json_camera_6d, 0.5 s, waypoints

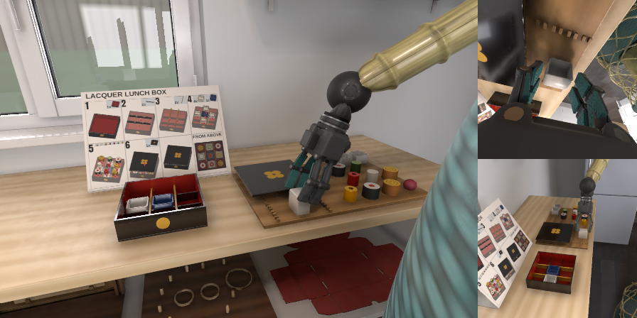R 146 69 614, -36 90 24, 25 34 -90, 60. Base. Camera 356, -3 -93 -36
{"arm": {"position": [0.146, 0.069, 0.614], "rotation": [0.897, 0.266, 0.353, 0.255, 0.342, -0.904], "gripper": 0.060}, "base": [0.000, 0.000, 0.000]}

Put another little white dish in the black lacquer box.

{"arm": {"position": [0.157, 0.073, 0.618], "rotation": [0.713, 0.565, 0.415, 0.255, 0.342, -0.904], "gripper": 0.060}, "base": [0.000, 0.000, 0.000]}
